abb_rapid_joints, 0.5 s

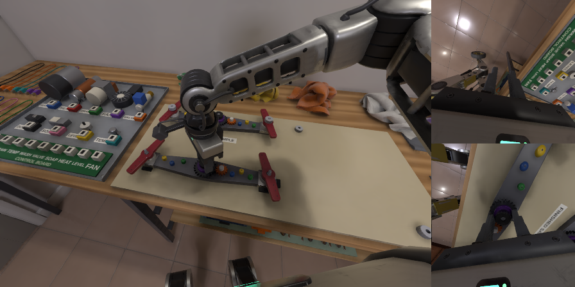R joints 102 18 -111 108 -84 71 160, 368 -26 902, 0 0 -100, 95 30 0, 38. L joints 98 97 -83 119 -83 104 -73, 301 430 1014, 0 0 -100, 100 -10 0, 24. Torso joints 399. Base. Head -10 49. Camera 116 -13 1268, 64 -11 -76, -17 -99 0
T_ROB_R: MoveAbsJ [101.6,18.2,-110.6,108.1,-84.2,70.6,159.5], vmax, fine, tool0;
T_ROB_R: g_MoveTo 38.0;
T_ROB_L: MoveAbsJ [98.3,96.5,-83.2,118.7,-83.5,103.6,-72.8], vmax, fine, tool0;
T_ROB_L: g_MoveTo 24.1;
Set_torso [399.0];
Set_base [0.0,0.0,0.0];
Set_head [-9.7,49.4];

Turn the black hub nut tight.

T_ROB_R: MoveAbsJ [100.4,18.5,-109.2,108.0,-85.0,72.1,100.0], vmax, fine, tool0;
T_ROB_L: MoveAbsJ [98.3,96.5,-83.1,118.7,-83.4,103.7,-72.8], vmax, fine, tool0;
Set_head [-9.6,49.4];
